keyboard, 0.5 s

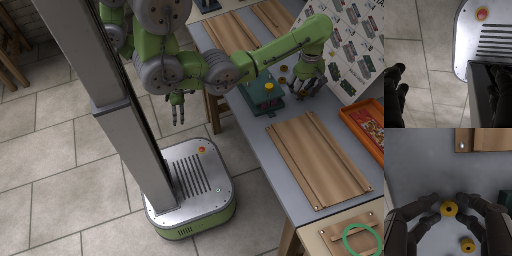R 268 787 720, 0 100 0, -96 0 -29, 24, tips 19 -20 146, 18 20 146, -18 20 146, -18 -19 146. L -251 1076 952, -27 96 5, 28 12 -95, 126, tips 18 74 147, 18 -74 147, -18 -74 147, -18 74 147. Base. Camera 1601, -12 78 61, 99 15 0

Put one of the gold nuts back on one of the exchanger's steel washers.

R> x16 thumb 0 7 0 index 0 -8 0 middle 0 -7 0 ring 0 9 0
